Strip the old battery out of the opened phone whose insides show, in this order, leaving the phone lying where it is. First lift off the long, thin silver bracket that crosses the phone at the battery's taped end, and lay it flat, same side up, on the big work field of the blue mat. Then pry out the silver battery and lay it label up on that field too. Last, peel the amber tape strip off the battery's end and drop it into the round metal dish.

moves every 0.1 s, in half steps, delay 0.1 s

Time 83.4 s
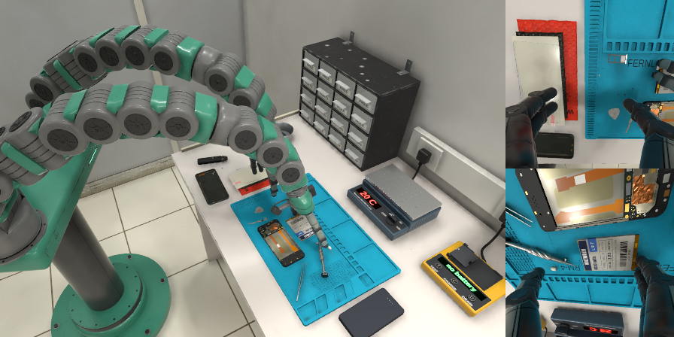C542 R530696401530595496462516591126t500425645i512574646m488575647e456597399 L499689441503600501542500409109t500564646i512438647m488438647e443589455

R504482493500496500500
R512480476500494500500 L507502495502498500500t500503500
R522490456500492500500 L519504488504498501500t500502499
R526500447500492500500 L534510479506496501500
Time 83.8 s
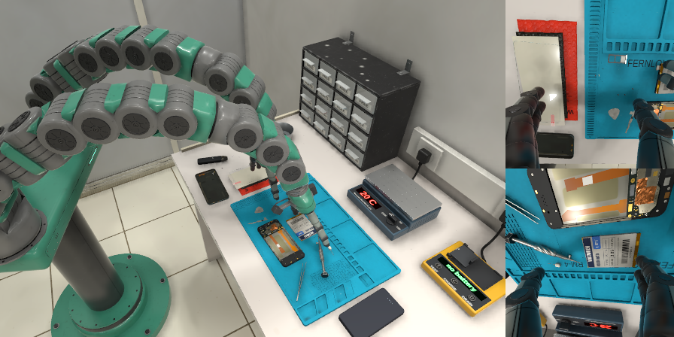C542 R531693398530595497459516590126t500425645i512574646m488575647e456596395 L500689441503600502543501410126t500574646i512426647m488426647e444591454

R523506452500492498500 L545514471508492502500
R513512470 L548520470510492500500
R505516485500498500500 L544528471510492500500
R501514496 L536526477508494500500
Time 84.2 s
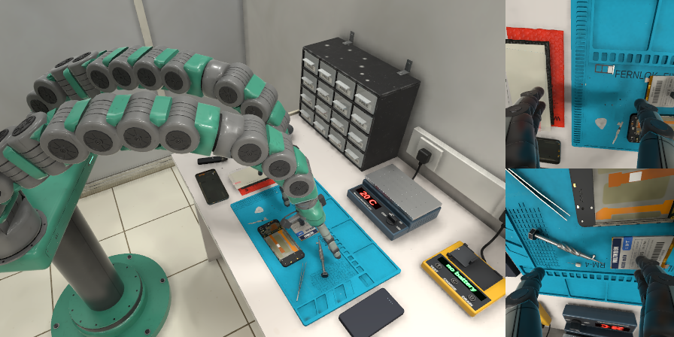C542 R536694390530595499455516588126t500425645i512574646m488575647e458599389 L509692435501600508547507412126t500575645i512426647m488426647e451606447

R498514500 L526522483506496499500
L514516491
R498510500
hold
